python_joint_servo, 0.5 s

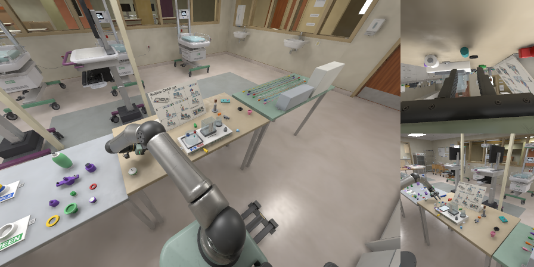R joints -9 66 26 69 -73 97 -37, 638 62 54, 1 -87 -50, 100 1 1, 34. Torso joints 490. Base. Camera 2 107 705, 61 -38 -69, -52 -85 0
arm.servo_j([-0.157, 1.153, 0.456, 1.206, -1.277, 1.699, -0.641])
arm.gripper.move(0.034)
torso.move(0.490)
base.move(0.000, 0.000, 0.000)

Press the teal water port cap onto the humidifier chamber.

arm.servo_j([-0.148, 1.186, 0.454, 1.197, -1.278, 1.684, -0.634])
